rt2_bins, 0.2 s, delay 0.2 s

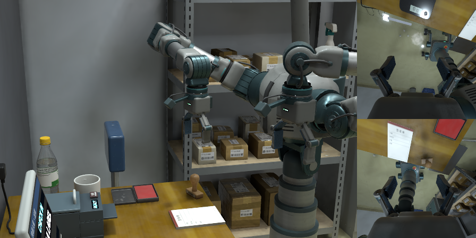R 349 -72 223, 0 0 -100, 7 -100 0, 91. L 344 360 311, 0 0 -100, 0 -100 0, 96. Base. Camera 1028 1151 694, -43 -86 -28, -89 45 0

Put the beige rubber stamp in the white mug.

0 121 115 98 130 127 131 69 128 128 128 128 128 128 0 128 128 128
